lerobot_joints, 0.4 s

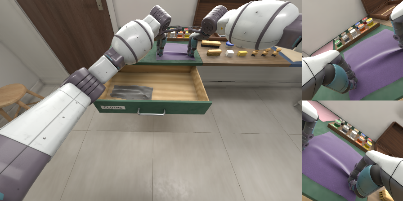R joints 129 42 -100 78 -112 54 -134, 969 -254 825, -1 0 -100, 100 0 -1, 0, tips 23 54 150, 31 65 154, 6 59 154. L joints 103 9 -53 69 30 -83 44, 974 -50 824, -1 -1 -100, -100 0 1, 0, tips 20 -53 153, 30 -66 155, 6 -69 154. Torso joints 281. Base. Camera 253 1 1223, 62 1 -79, 2 -100 0
{"right_j1.pos": 129.4, "right_j2.pos": 41.7, "right_j3.pos": -100.4, "right_j4.pos": 78.2, "right_j5.pos": -111.5, "right_j6.pos": 54.4, "right_j7.pos": -134.3, "right_grip.pos": 0, "right_thumb_x.pos": 22.5, "right_thumb_y.pos": 54.3, "right_thumb_z.pos": 149.8, "right_index_x.pos": 30.6, "right_index_y.pos": 65.4, "right_index_z.pos": 153.8, "right_middle_x.pos": 6.4, "right_middle_y.pos": 59.0, "right_middle_z.pos": 153.7, "left_j1.pos": 103.0, "left_j2.pos": 9.0, "left_j3.pos": -53.1, "left_j4.pos": 68.9, "left_j5.pos": 29.8, "left_j6.pos": -82.6, "left_j7.pos": 43.5, "left_grip.pos": 0, "left_thumb_x.pos": 20.5, "left_thumb_y.pos": -53.1, "left_thumb_z.pos": 153.4, "left_index_x.pos": 30.0, "left_index_y.pos": -66.0, "left_index_z.pos": 155.4, "left_middle_x.pos": 6.0, "left_middle_y.pos": -69.5, "left_middle_z.pos": 153.5, "t1.pos": 281.4, "forward.pos": 0.0, "left.pos": 0.0, "turn_left.pos": 0.0}

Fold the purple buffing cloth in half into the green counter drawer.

{"right_j1.pos": 129.4, "right_j2.pos": 42.1, "right_j3.pos": -100.1, "right_j4.pos": 78.6, "right_j5.pos": -111.9, "right_j6.pos": 53.9, "right_j7.pos": -133.9, "right_grip.pos": 34, "right_thumb_x.pos": 21.2, "right_thumb_y.pos": 25.6, "right_thumb_z.pos": 153.6, "right_index_x.pos": 30.3, "right_index_y.pos": 89.7, "right_index_z.pos": 154.9, "right_middle_x.pos": 5.6, "right_middle_y.pos": 84.7, "right_middle_z.pos": 153.7, "left_j1.pos": 103.0, "left_j2.pos": 9.0, "left_j3.pos": -53.0, "left_j4.pos": 69.3, "left_j5.pos": 29.5, "left_j6.pos": -82.7, "left_j7.pos": 43.7, "left_grip.pos": 34, "left_thumb_x.pos": 21.4, "left_thumb_y.pos": -26.2, "left_thumb_z.pos": 153.2, "left_index_x.pos": 30.0, "left_index_y.pos": -89.1, "left_index_z.pos": 155.1, "left_middle_x.pos": 6.0, "left_middle_y.pos": -89.3, "left_middle_z.pos": 154.8, "t1.pos": 281.5, "forward.pos": 0.1, "left.pos": -0.1, "turn_left.pos": 0.0}
